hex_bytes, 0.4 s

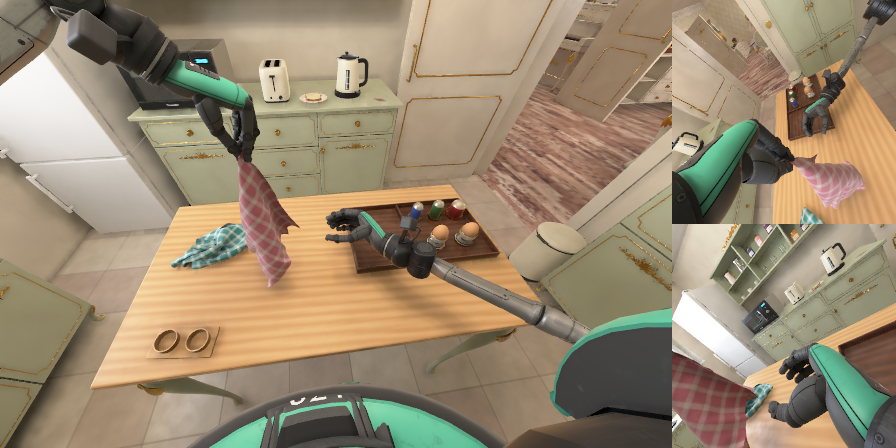R -10 421 373, -98 19 2, 2 -2 100, 42, tips 15 18 125, 21 76 125, 4 75 126, -13 76 122, -28 78 109. L -161 202 350, 0 100 -1, -89 0 -45, 0, tips 15 -43 125, 22 -52 126, 3 -48 126, -13 -47 122, -28 -49 110. Base. Head -8 46. Camera 566, 0 74 68, 100 0 0

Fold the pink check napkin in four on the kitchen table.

8937BF9696E89238628FB800800800800800800800800800800800800800800800800800800800800800FEF800800800800800800800800800800800800800800800800800800800800
